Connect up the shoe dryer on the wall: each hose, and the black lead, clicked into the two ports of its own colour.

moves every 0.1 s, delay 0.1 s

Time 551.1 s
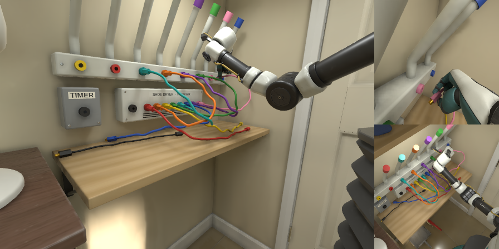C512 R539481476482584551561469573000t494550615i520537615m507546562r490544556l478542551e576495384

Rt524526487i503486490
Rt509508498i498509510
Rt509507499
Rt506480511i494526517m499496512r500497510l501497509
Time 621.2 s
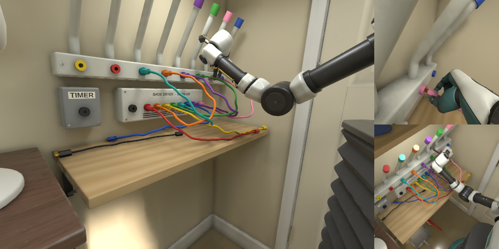C512 R537482478482582554564468570002t520536624i515561625m506545562r490543555l478542551e575501391

hold
hold
Rt502533483i508463478
Rt502536480i509460475
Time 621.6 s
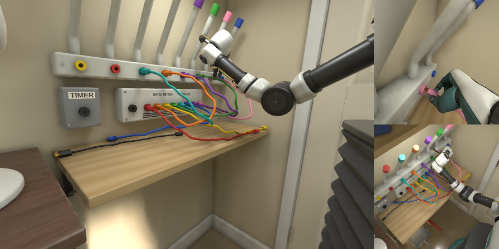C512 R537482478482582554564468570002t520536624i516561625m506545562r490543555l478542551e576501391

hold
R501499498500499500500t501529486i507466482m500501499r500501499l500500499
R502500498500496500500t499521491i505473487m500501498r500501498l500501498
R502502497t499515495i504479492r500501499l500501499
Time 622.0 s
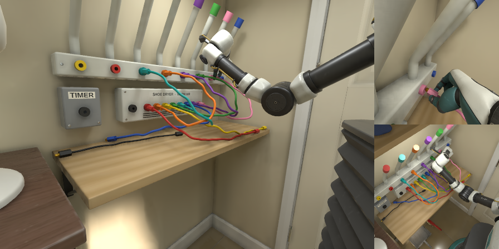C512 R537482478481582554562468572003t520535624i516560625m506546561r490544554l478543549e577501392

R501502497500497500500m501500500
Rt500517494m500499501r500500501l500499501
hold
R500498498t502520493i501481492l501499501
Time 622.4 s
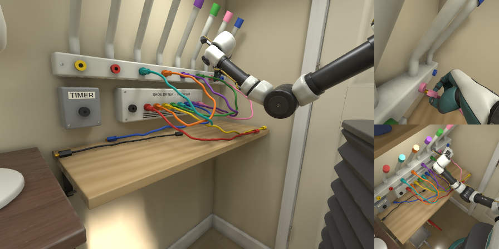C512 R537483477480582553561467573004t518533624i518559625m506545562r490544555l477542550e578503391

hold
hold
hold
hold
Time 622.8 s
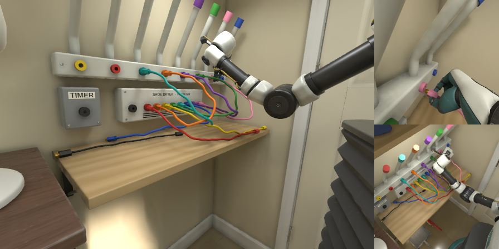C512 R537483477480582553561468573004t518533624i516559625m506545562r490544555l478542550e578503391

R502497500
R502496502
R502495502
hold
hold
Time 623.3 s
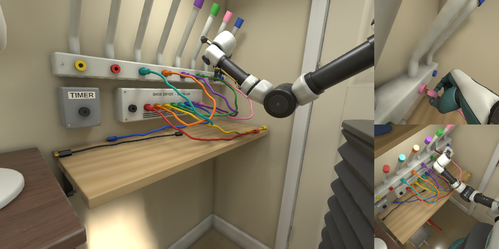C512 R538483478480582553561468573004t518533624i516559625m506545562r490544555l478542550e578502392

hold
R501497499
hold
R500496499
R499497499
R498497500
R498498500
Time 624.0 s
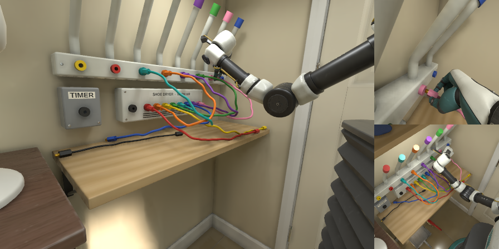C512 R538482478480582553561468573004t518533624i516559625m506545562r490544555l478542550e578502392

R497498501t502522492i504479491m500500501r500499500
R496499502t503526489i505475488
Rt504530487i506471486
Rt505533484i506468482
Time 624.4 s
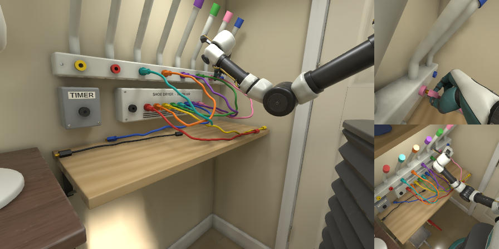C512 R537482479480582554561467572003t516534624i516559625m506545562r490543555l478542550e577501392

Rt507537481i508465479
Rt508540478i509462476
hold
R498499499t507535483i507466481
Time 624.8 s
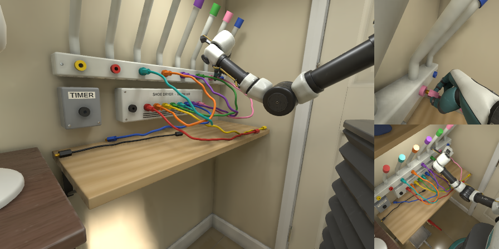C512 R537482479481582554561467572003t515534624i516559625m506545562r490543555l478542550e577501392

R499499498t506530486i506470484
R501499497t506527489i506472487
R502499496t505525490i505474488
R502498496t504524490i505476489
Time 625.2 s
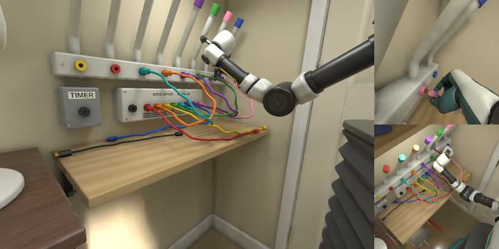C512 R537482478480582553561467573003t518534624i516559625m506545562r490543555l478542550e578502392

R501497496t503523491i504477490
R501496497t502515495i503484494
Rt501508498i501490497
hold
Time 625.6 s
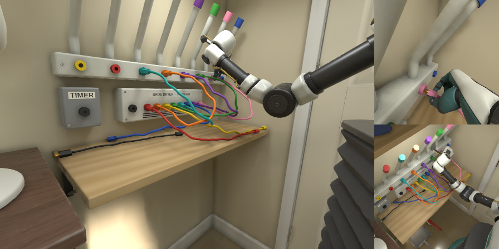C512 R538482478480582553561468573004t518533624i518560625m506545563r490543555l478542550e578502392

Ri500491497
Rt501510497
hold
hold
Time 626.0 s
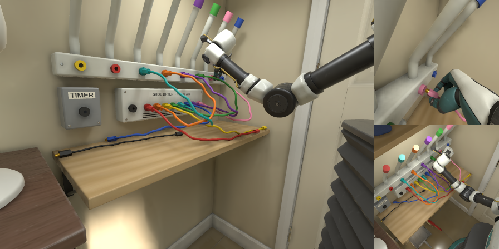C512 R538482478480582553561468573005t518532625i516560625m506545562r490543555l478542550e578502392

hold
hold
Rt501512496i502489496r499500501l500500501
R500498498500501499500t502519494i503482493m500500501
R500499498498503497500t502521493i504480492
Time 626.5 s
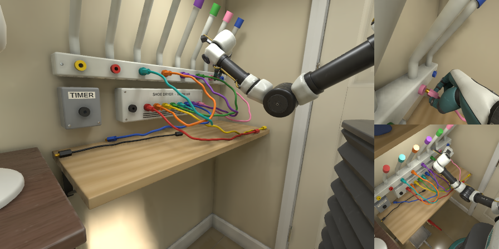C512 R538482478480582553561468573005t518533624i516560625m506545563r490543556l478542551e578502392

R499500499495506495500
R499500499496505496500t502521492i503479491r500500499
Rm500500499
hold
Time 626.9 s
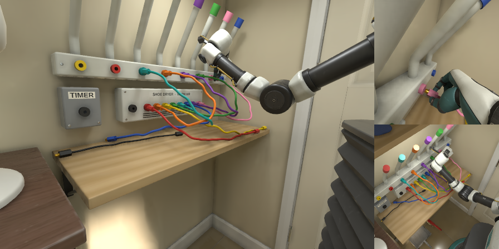C512 R537483478487585551563468571004t517534624i516560625m506545563r490543556l478542551e574499392

hold
hold
hold
hold
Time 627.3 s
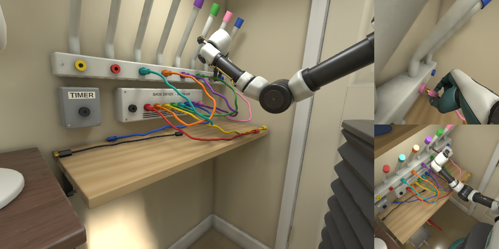C512 R538483478487585551563468571004t517534624i516560625m506545562r490543556l478542551e574499392

hold
hold
R499497499
hold
hold
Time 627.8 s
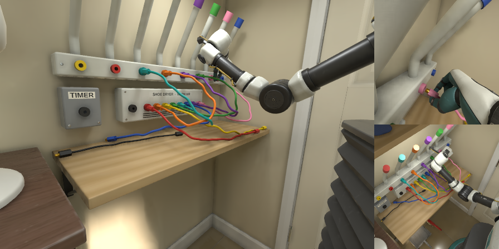C512 R537483478487585551563468571004t517534624i516560625m506545562r490543556l478542551e574499392

R500497498
R499497499
hold
R499498500
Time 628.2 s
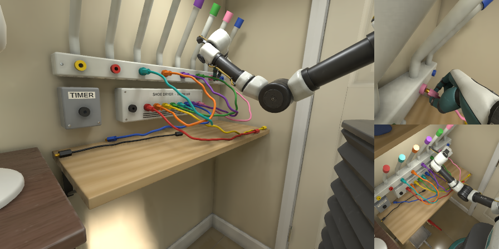C512 R537482478487585551563468571004t517534624i516560625m506545562r490543556l478542551e573498392

R499498500
R498498500
R498497500
Rt503523491i504477490
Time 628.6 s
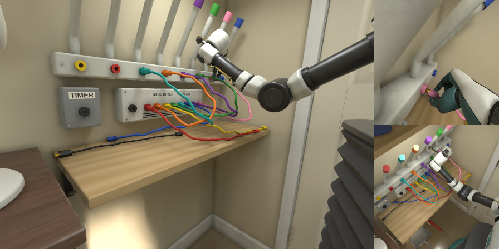C512 R536483479487585551563468570004t517534624i516560625m506545562r490543556l478542551e573498392

Rt503527488i505473487
R499498499500500500500t504531486i505469484
Rt505534483i505464480
Rt506538480i507462477
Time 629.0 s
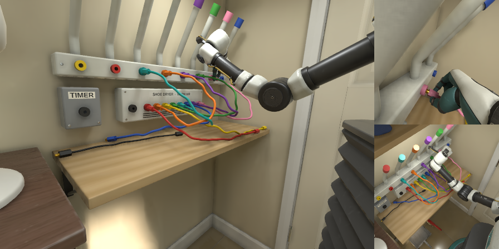C512 R536482479487585551563467570003t516534624i516560625m506545562r490543556l478542551e573498392

Rt507542476i509459474
hold
hold
Ri510459473
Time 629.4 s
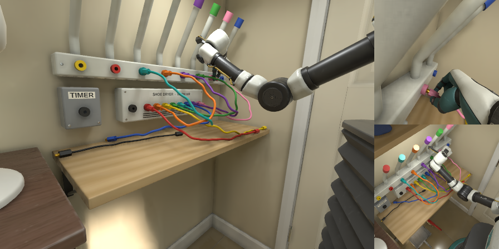C512 R536482479487585551563467570002t516535624i516560625m506545562r490543556l478542551e573498392

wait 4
R499497499502500502500
R499496498503500504500
R498495498505501506500
R497495498505502506500
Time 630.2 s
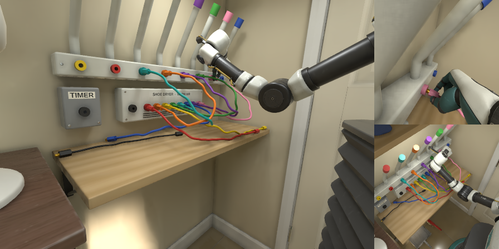C512 R536482479484583554565468569002t515536624i516561625m506545562r490543556l478542551e573499391

R497495499504502504500
hold
Rt509539477i510457473
hold
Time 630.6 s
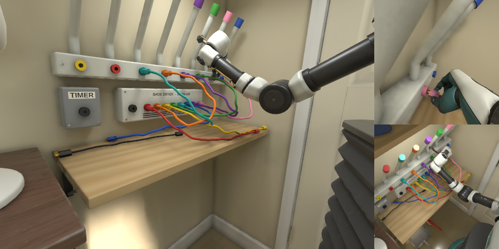C512 R536482479483581556567468567002t514536623i515561625m506545562r490543556l478542551e573499391

hold
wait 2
R498496498503505503500t510533483i509462479l500500499
R497496497505510505500t509529487i507466483
R496497497507515506500t509526488i506469485
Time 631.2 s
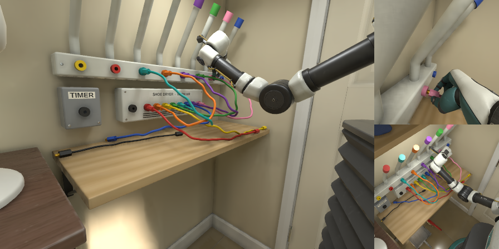C512 R536482479484580558570468564002t515536623i515561625m506545562r490543556l478542551e572499390

R496496498507517506500t509524490i506471487l501500500
R497496498505512505500t509524490i505473488
R499495499503506503500t509522491i505474489
Ri505475490
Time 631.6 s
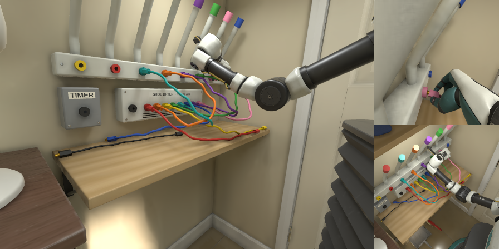C512 R535482478490575565581468549003t514535624i516561625m506545562r490543556l478542551e568497389

Rt510521492i505476490
Ri504477490
R499496500t511534483i508465481m500500501r500500501l500500501
R498496501502501500500t513546471i512455468
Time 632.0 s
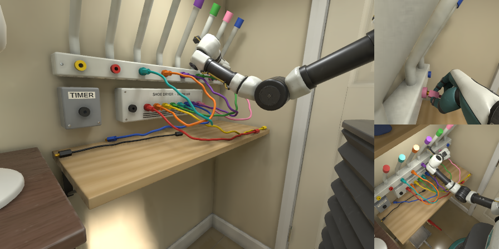C512 R535482478491575565582468548002t515535624i518560625m506545563r490543556l478542551e569497389

R495496501503501499500t512546470i508453464
R494496501503501499500i511453465
R495496501503501500500i513452466r500500499
Rt515542472i514450465
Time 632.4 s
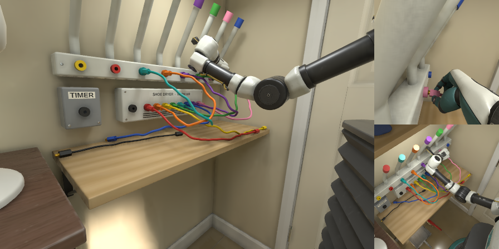C512 R534482478493574567582466546000t512540622i515564625m506545563r490543556l478542551e567496388

Rt515540473i514448464l501500499
hold
hold
R496495503498501504500
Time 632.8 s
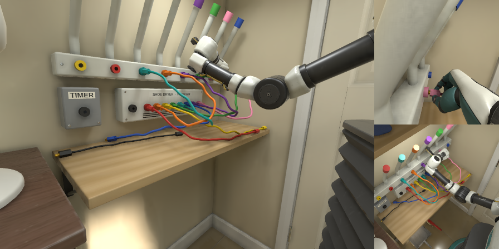C512 R534482479493573568582466545000t512540622i515565625m506545563r490543556l478542551e567496388

R493495504496502506500
R490495504498503505500t516539474
R488497503502503501500t510541472i512448466
hold
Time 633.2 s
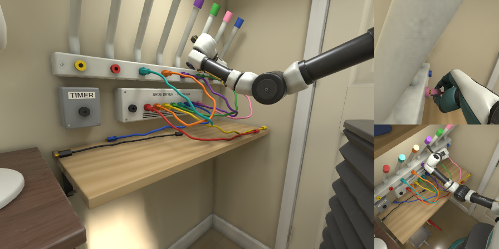C512 R532482479493575566586471543000t512545620i514569625m506545563r490543556l478542551e564492388

R493497502t510536475i513444465
R496497500t513531479i514440463
R497497500501499500500
hold
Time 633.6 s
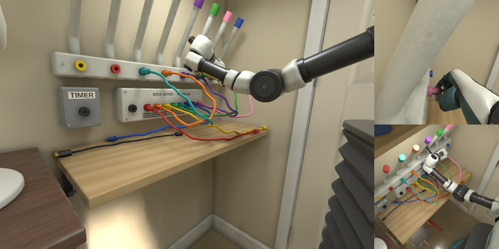C512 R531482479494574567586469541000t509549618i514573625m506545563r490543556l478542551e563491388

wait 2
Rt513529480i515439462
hold
R499497501t507516492i506464488
R502496502t499500500i500500501
R505496503t500499500i499502500
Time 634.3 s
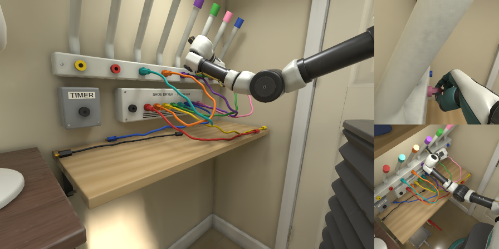C512 R531482479494574567586469541000t509547619i516572626m506545563r490543556l478542551e564491388

R507497503
R508497502t502501499
R508497501i500499500
R508495499t503504499i500496500
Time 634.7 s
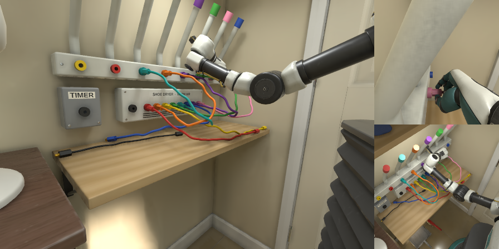C512 R532481480493574567585469542002t507543620i514574626m506545563r490543556l478542551e565492389

R509493495t503506498i500493500
R513487487500498502500t503508497
R518481478500494506500t503510496
R522475471500492508500t503511496
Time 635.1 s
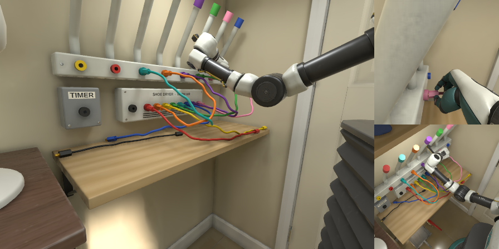C512 R536478477489573567585472544000t510546619i514568626m506545563r490543556l478542551e568496389

R521473467500491508500t502498500m500500502r500499502l500499501
R515478473500494506500t502484505i500498500m500498504r500499504l500499503
R508487483500496503500t502481506m500497505l501498506
R502495494t502485505m500500505r500499506
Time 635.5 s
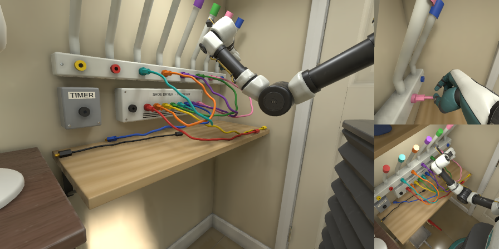C512 R541471467477572566583479552005t513534623i515567626m506542567r490542560l478540555e572501388

Rt502492502m500500504l500500502
Rt502496501m500500504r500501503l500500502
Rm500499503r500500502
Rm500500502r500500502
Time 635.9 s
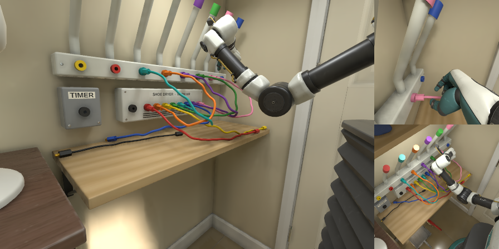C512 R541471467477572565583479552010t515529624i515567626m507542572r490541564l478539558e572501388

Rt500499500m500501502l500500502
Rr500499501 B496505505
Rr500499501l501500501 B489515513
Rm500501501l501500501 B479526522
B472535530
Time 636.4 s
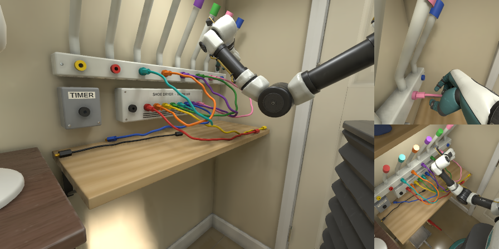C512 R538472462476572565581479554011t515528624i515566626m507543573r490540566l479539559e570501380

B466541536
B463545540
B462545540
B464544539
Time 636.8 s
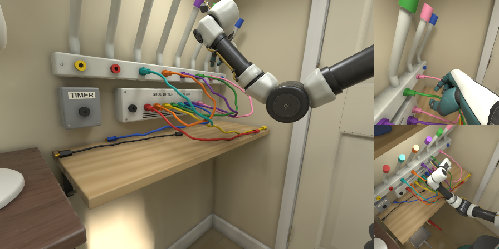C512 R526470431469572562575479562012t515528624i515566626m507544574r490540566l479539560e566501354

B469538534
B474532528
B481523521
B490513512
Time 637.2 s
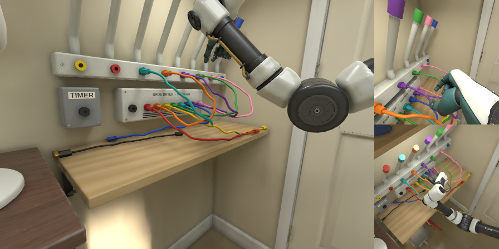C512 R518471405464572559569479569012t515528624i515566626m507544574r490540566l479539560e566501333

hold
hold
hold
hold
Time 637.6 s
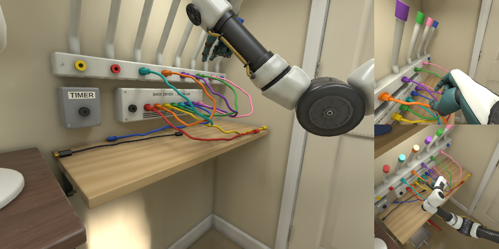C512 R517471402463572558568479570012t515528624i515566626m507544574r490540566l479539560e565501332

hold
hold
hold
hold
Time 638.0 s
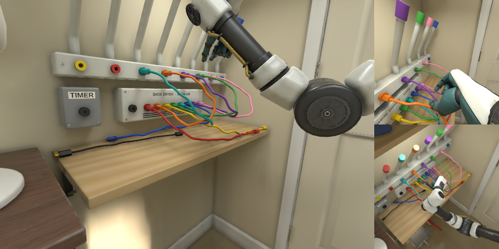C512 R517471401463572559568479570012t515528624i515566626m507544574r490540566l479539560e565501332

hold
hold
hold
R501497498499499502500
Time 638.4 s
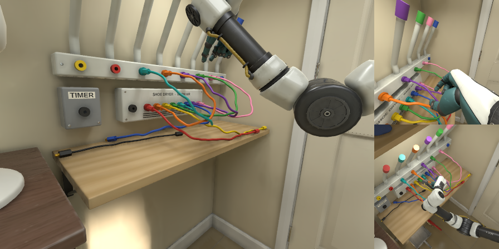C512 R517471401463572559568479570012t515528624i515566626m507544574r490540566l479539560e565501332

R500497497498497503500
R499495497495493507500
R499495496493490509500
R499493496491488512500
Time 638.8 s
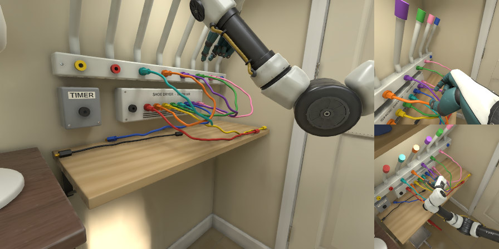C512 R516470401453572552564488575012t515528624i515566626m507544574r490540566l479539560e567501334

R498493495491487513500
R497492495490487514500
R497493494490487514500
R497493495490487513500
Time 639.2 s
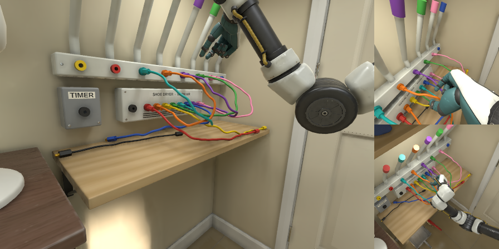C512 R514468398432566532550510586012t515528624i515566626m507544574r490540566l479539560e572501340

R497495495491487513500
R497496495491488512500
R497498495492488512500
R497498495492488512500
